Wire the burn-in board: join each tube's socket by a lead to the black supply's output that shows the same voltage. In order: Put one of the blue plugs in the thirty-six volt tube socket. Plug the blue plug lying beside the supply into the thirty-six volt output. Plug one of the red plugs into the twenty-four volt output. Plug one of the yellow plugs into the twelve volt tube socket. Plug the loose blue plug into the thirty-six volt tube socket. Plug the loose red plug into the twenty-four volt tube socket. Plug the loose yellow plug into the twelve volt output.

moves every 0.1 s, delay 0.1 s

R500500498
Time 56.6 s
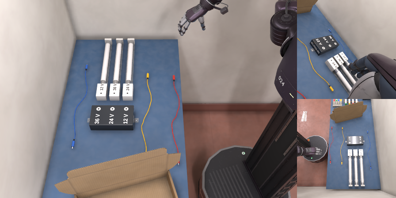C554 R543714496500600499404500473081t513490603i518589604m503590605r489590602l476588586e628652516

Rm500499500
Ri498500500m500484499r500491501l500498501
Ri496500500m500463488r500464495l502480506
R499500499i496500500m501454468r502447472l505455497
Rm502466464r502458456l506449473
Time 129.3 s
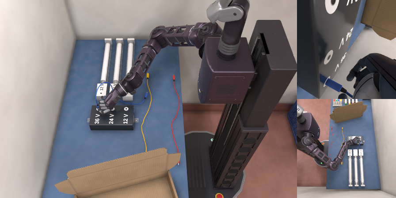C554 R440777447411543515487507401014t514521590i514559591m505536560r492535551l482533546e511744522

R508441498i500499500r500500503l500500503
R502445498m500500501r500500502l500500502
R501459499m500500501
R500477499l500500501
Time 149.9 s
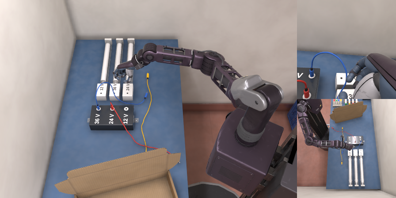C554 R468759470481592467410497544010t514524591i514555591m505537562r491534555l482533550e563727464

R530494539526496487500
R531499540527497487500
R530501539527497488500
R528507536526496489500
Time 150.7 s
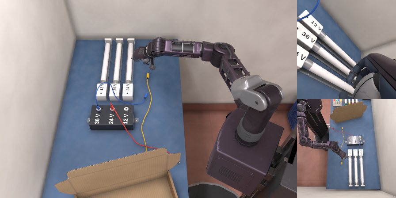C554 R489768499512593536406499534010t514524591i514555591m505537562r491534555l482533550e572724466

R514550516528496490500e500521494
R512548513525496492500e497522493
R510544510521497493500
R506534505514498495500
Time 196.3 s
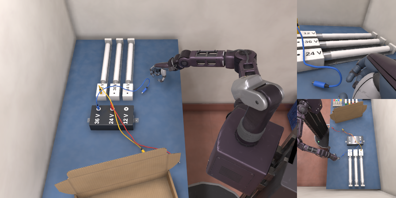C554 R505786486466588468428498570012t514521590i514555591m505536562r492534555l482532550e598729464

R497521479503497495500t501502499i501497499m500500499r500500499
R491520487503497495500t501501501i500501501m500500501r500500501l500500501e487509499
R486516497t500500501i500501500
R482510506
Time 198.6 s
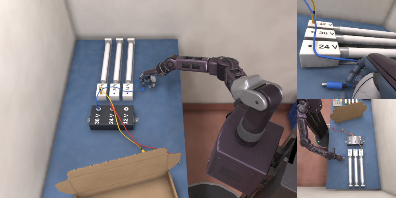C554 R491797486476588459414501551011t515523591i515556591m505536563r492534556l482533550e577740461

R492508496496486503500
R493510496497490502500
R496512496498495501500
R498510497
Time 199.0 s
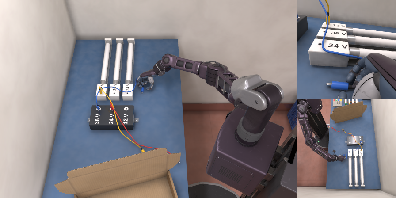C554 R489801485480585451407500538011t515523591i515556591m505536563r492534556l482533550e567743457

R500507498
hold
Rr500500499
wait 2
R500502498t499505500i500495500
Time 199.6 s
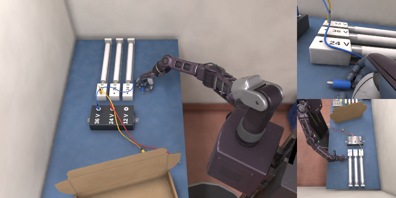C554 R488802485480585451407500538011t515523590i515556591m505536563r492534556l482533550e566744457

R500501498
Ri500495500
Ri501495500
Rt500501500i500501500
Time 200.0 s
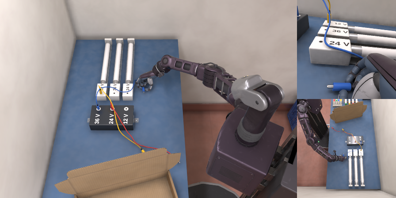C554 R488802485480585451407500538005t515526591i515552592m505536563r492534555l482533550e566744457

Rt500504498i501494497m500500499r500500499l500500499
Rt501511494i502488493m500500497r500500497l500500498
Rt502515491i504483490l501500498
R501498498t502515492m500500497l501500498
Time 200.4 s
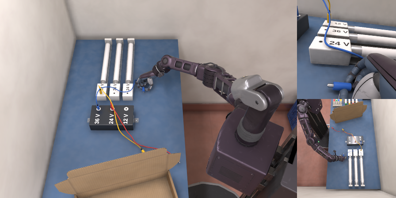C554 R488802485480585451407500538002t515528590i515549590m505536561r492534554l482533549e566744457

R501494498i503486492m500500497r500500498l501500498
R501488498t502515492r500500498l500500498
R501482499t501511495i502490495m500500497r500500498l500500498
R500480499t501506497i501493497r500500498l500500498
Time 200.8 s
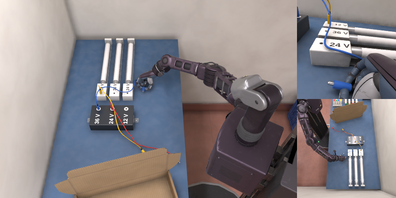C554 R488799484480585451407501538001t515529590i516548590m505536557r492534552l482533547e568743458

R500481499i501493497m500500497r500500498
R500486499t501507497r500500498l500501498
Rm500501498r500501498
hold
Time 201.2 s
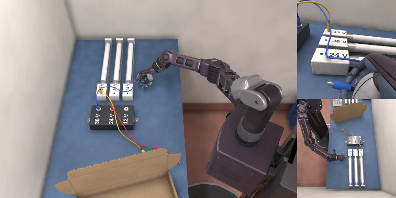C554 R488793484480585451407501538002t515528590i515548591m505536554r492534549l482534544e570740460

hold
R500510498
R500520498m500501499r500501499l500501499
R500523498
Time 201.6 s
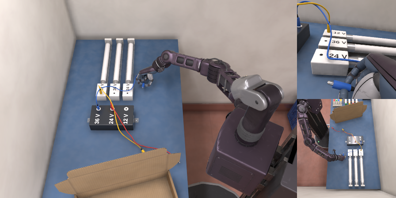C554 R488795484480585451407501538003t515528590i515548591m505537553r492535548l482534544e569742458

R500518498
R500511499t500505498i501496498m500499502r500500501l500500501
Rt500500499i500502500m500500505r500499503l500499503
Rt499497500i499507501m500498507r500499507l500499504
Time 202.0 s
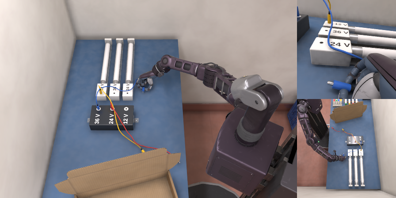C554 R488802484480585451407500538003t515527590i515548591m505538554r492535548l482535544e566744456

Rt499496500i499507500m500500505l500499503
Ri499505500m500500505r499500506
Rt500499500i500502500m500500503r499501506l501499503
hold
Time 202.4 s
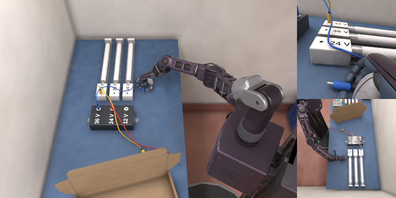C554 R488802484480585451408500538010t514524590i514556591m505537561r492533553l482533547e566744457

Ri500499500
Rr500502503l500500501
R499501499
hold
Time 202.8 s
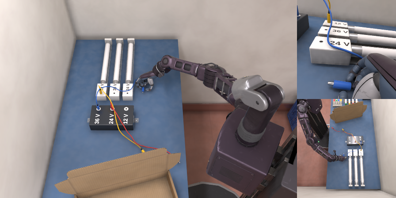C554 R488802484480585451408500538009t514524590i515555591m505537562r492533556l482533550e566744457

Rt500504500i500495500r500501501
R499501499500499500500r500501500
Rt500504500i501495500
Rr500501500
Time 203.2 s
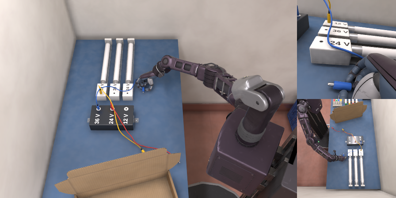C554 R488802484480585452407500538005t515527590i515551592m505537562r492533555l482533550e566744457

Rt500500499i500497498
Rt501507496i502491495m500500498r500501498l500500498
Rt502514492i503485491m500500497r500500497
Rt502515492i503485491l501500498
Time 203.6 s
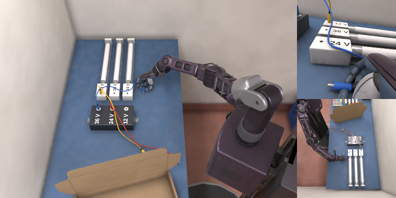C554 R488802484480585452407500538002t515528589i516548590m505537561r492534554l482533549e566744457

Rt502515492i502486492m500500497r500500498l501501498
Rr500500498
Rt502516492m500500497r500500498l500500498
Ri503486492r500500498l500500498
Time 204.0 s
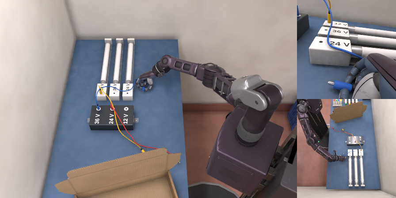C554 R488802485480585451407500537001t515528590i516547590m505537557r492534552l482534547e565744456

hold
R501498498t502516491i503485491m500500498r500500498l500500498
R501494498
R501488498
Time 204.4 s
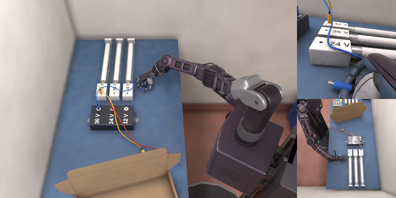C554 R488801484480585451407500537001t514529590i516547591m505537554r492534550l482533544e566744457

R501482498t502512494i502489494m500501498r500501498l500501499e511491508
R501480499t501508497i501493497e511489509
R500480499
R500487499i501492496r500501499l500501499
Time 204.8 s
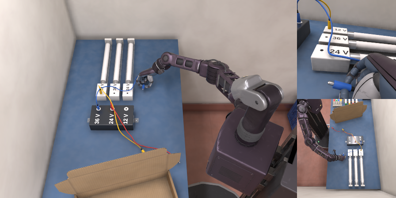C554 R488794484480585451407500537002t514528591i515547592m505538553r492535548l482534543e570741460

hold
hold
hold
R498493498503499500500
R497486497507496499500
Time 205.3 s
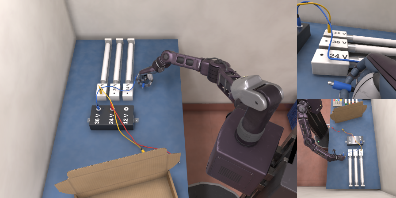C554 R488793484481585451407500537002t514528591i515547592m505538553r492536547l482535542e571740460

R494476495514493498500
R491469494520490497500
R489464492525489497500
R488463492527488498500t501511495i502490495
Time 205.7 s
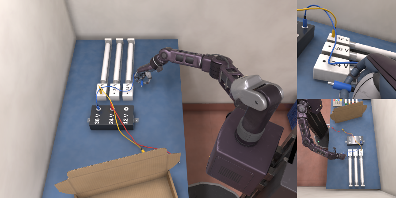C554 R486784483487594468404496527002t514528591i515547592m505538553r492536547l482535542e573733464

R489463491527488500500t501509496i502492496r500501499
R489463491527488501500
R489463491527489502500
R488464491527489503500
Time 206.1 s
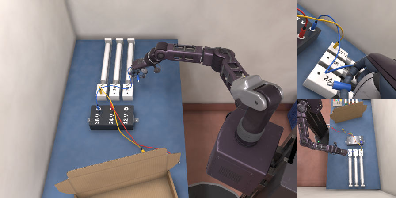C554 R481770482490599502401490509002t514528591i517547592m505538553r492536547l482535542e574726466

R485470490527489504500
R482478489526490505500
R475488487526490507500
R470496485526491508500e484508495
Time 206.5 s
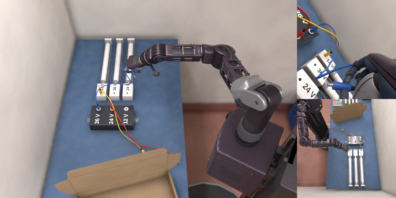C554 R475759479482592536402484491002t514528591i517547592m505538553r492536547l482535542e571725466

R469505485525491509500t501510496i500491495
R470511486525492511500t501509496
R474520487524492512500t501510495
R477526488524492513500t502511494i501489494
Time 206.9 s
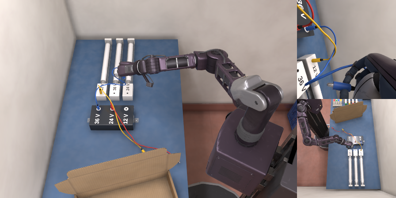C554 R462761475466572561406478473002t514528591i517547592m505538553r492536547l482535542e565733462

R480530490523493514500t502513493i501488492
R483531493521494514500t502515492i503487491
R487532496517495512500t502516491i503485490
R492531500513496509500t503518490i504484490
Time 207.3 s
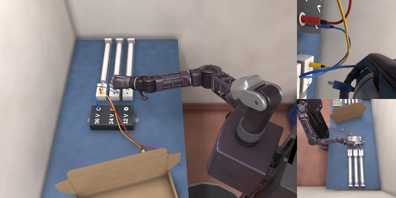C554 R454772473450545574414472458002t514528590i516547591m505538553r492536547l482535542e562751451

R496526501508498505500
R499518501t502516492i503486492
R500508501t501510495i502490495
Rt501508496i502492496
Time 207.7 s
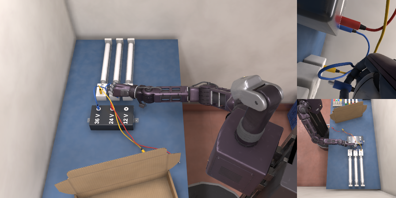C554 R452781473445535576417471453001t514529590i515547592m505538553r492536547l482535542e561760443

hold
hold
hold
hold
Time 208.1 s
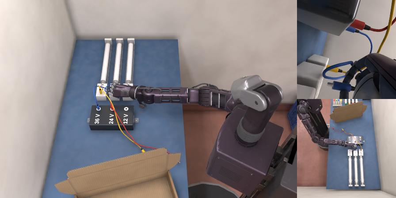C554 R452781473445535576417471453002t514528591i518547592m505538553r492536547l482535542e561760443

hold
R500498499
hold
hold
hold
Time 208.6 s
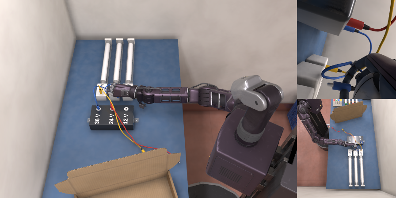C554 R452781474445535576417471453002t514528591i518547592m505538553r492536547l482535542e561760443

R495502500502501501500
R492507501
R494509500
R499508499501500500500
